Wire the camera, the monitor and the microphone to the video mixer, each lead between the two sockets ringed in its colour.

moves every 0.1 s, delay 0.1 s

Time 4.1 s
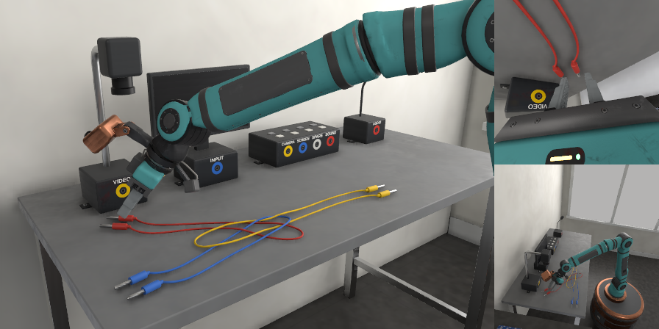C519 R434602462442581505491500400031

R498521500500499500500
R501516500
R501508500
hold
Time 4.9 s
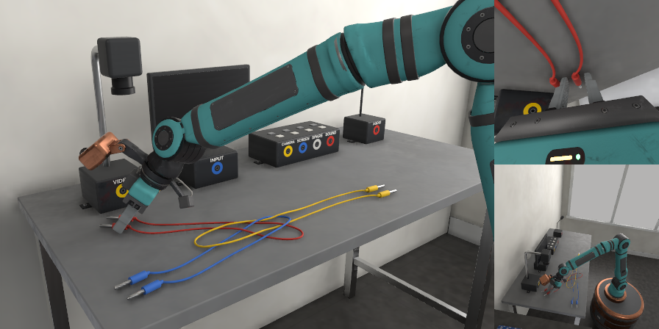C519 R432609462442581504493500400013

hold
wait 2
R503491501
R506484503
R515476510500501501500
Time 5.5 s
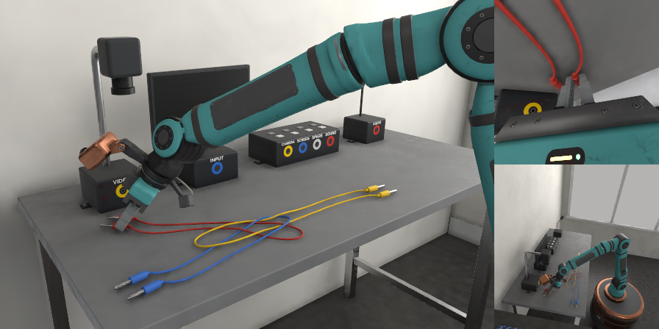C519 R433608463442581504493500400012

R525473518500503501500
R538475529500505500500
R549479537500507500500
R557484544500509500500
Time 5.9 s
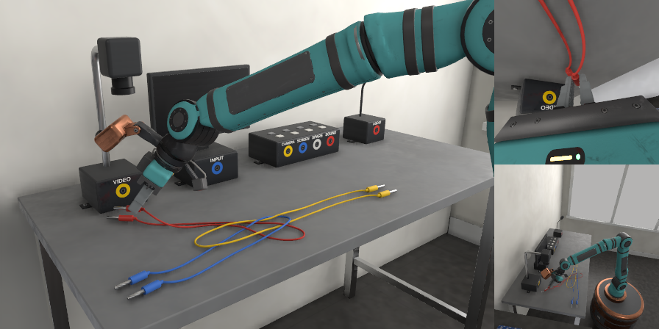C519 R443600471441581507488499401012

R562488547500510500500
R564491549501512499500
R565493549501513499500
R565494550501514499500
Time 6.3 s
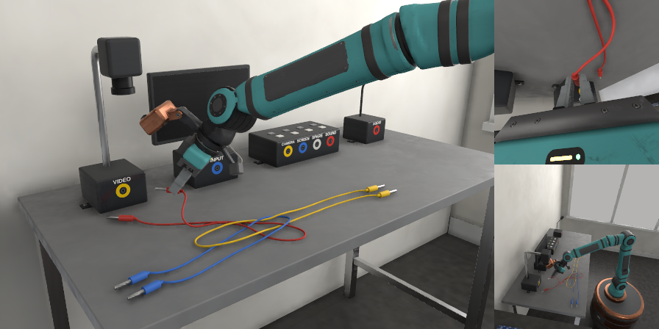C519 R463597487443581514476499403012

R565495550500514499500
R565495550500515499500
R565496550500515499500
R565496550501516499500
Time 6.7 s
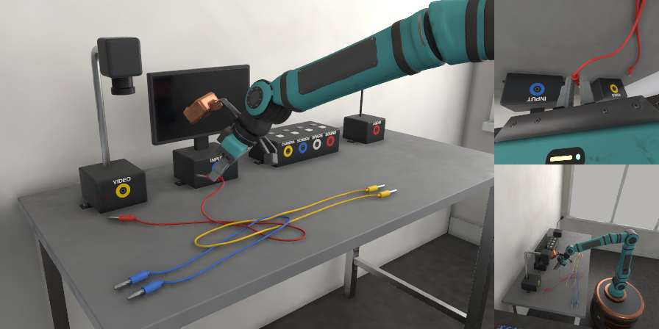C519 R484595504446581523460499408012

R565497550501516500500
R565498549501516500500
R566498549501516499500
R566498550500515499500
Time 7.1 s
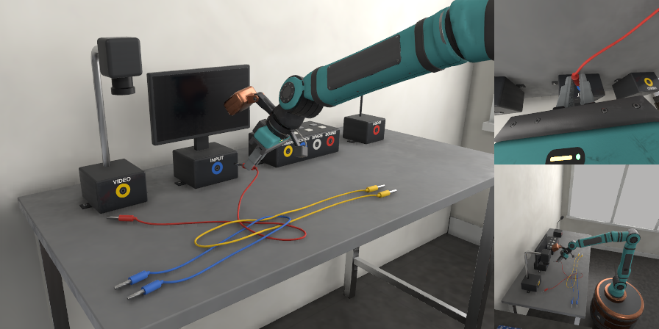C519 R506595520450581532444499417012

R565498550500515499500
R565498550500515499500
R565499550501514499500
R565499550501513499500
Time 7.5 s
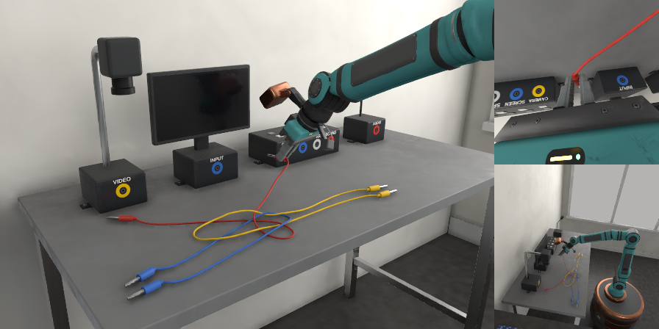C519 R527594537457581539431499427012

R565500550501512499500
R562500548500511499500
R558501545500509499500
R550501540501507500500
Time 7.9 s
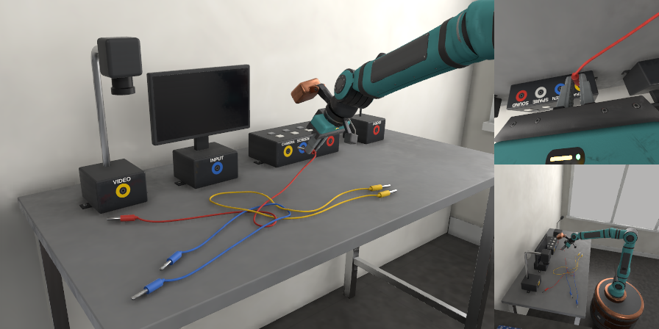C519 R548595553462581544423499436012

R541502534501505500500
R530502525
R521502517
R512500509
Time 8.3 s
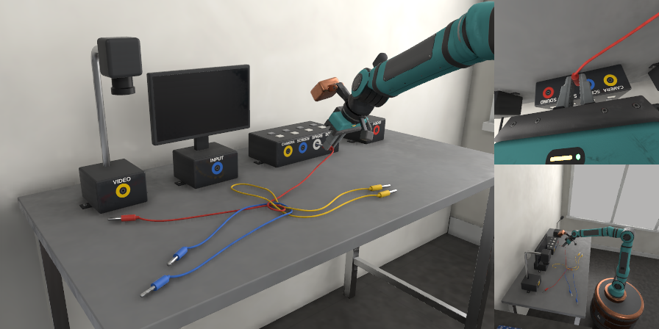C519 R559596563464581546420499440012

hold
hold
hold
hold
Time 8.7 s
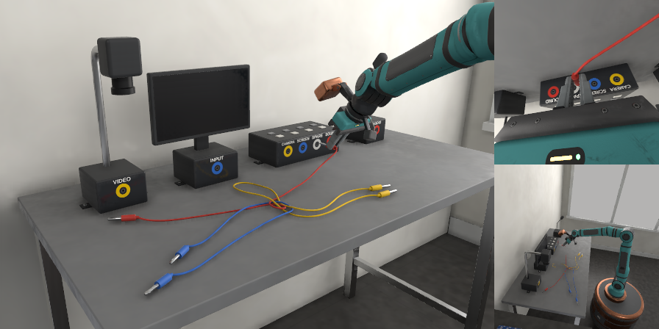C519 R560596565464581547420499440012

hold
R499499499
hold
R499499498
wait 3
R506500506
R514502514
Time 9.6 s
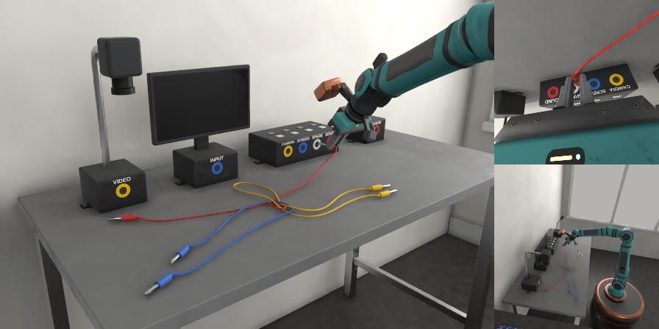C519 R560596565464581547420500440012

R522505523
R526506527
R526505528
R525504527
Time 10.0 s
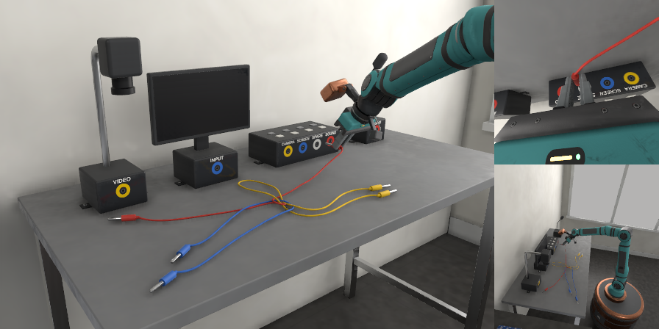C519 R568598573464581546420499440012

R519503524
R513503521501500499500
R505501516
R499500512
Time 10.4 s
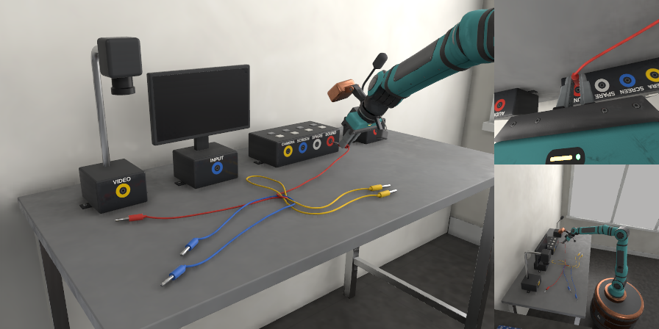C519 R573600581465581547420500440012

R496498509
R494498507
R494498507
R493498508
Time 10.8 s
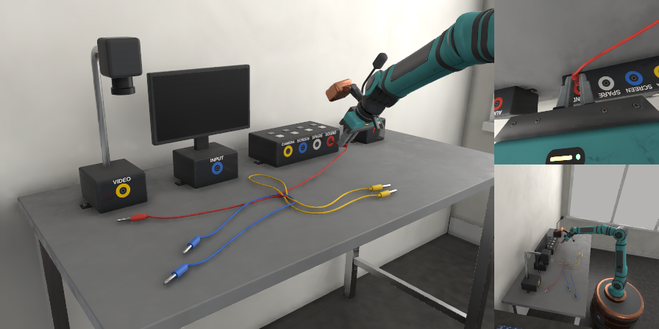C519 R572600584465581547420500440012

R491499511
R490499513
R490499512
R490499512
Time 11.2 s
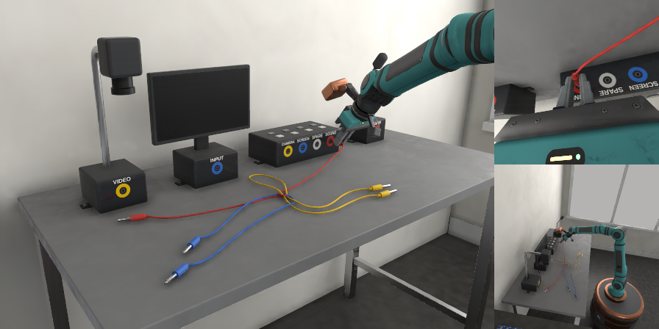C519 R569600588465581546420500440013

R491499511
R491499511
R493499508
hold
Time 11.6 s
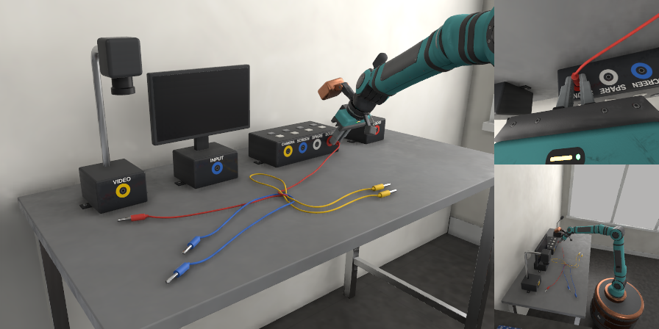C519 R567600590465582546420500440013

hold
R499499501
R501499497
R502499497
hold
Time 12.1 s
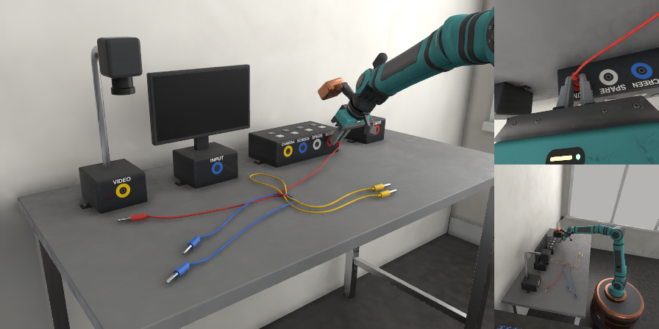C519 R567600590465581547420500440013

hold
R500499498500500501519
hold
hold
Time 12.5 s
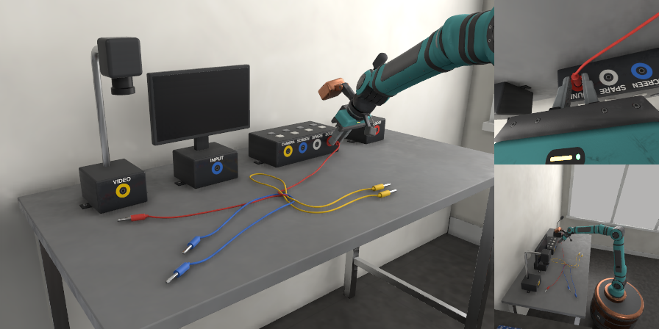C519 R568600590464581547420500440032

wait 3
R500498499
hold
hold
R501492494
R501487487
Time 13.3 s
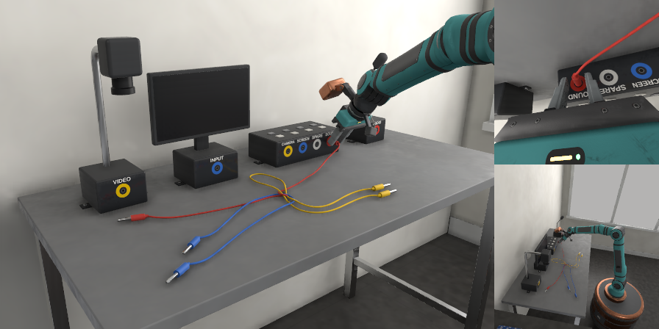C519 R568600590464581547420500440032

R495481475500498500500
R485480465501496500500
R470481455501492500500
R458485448501490500500
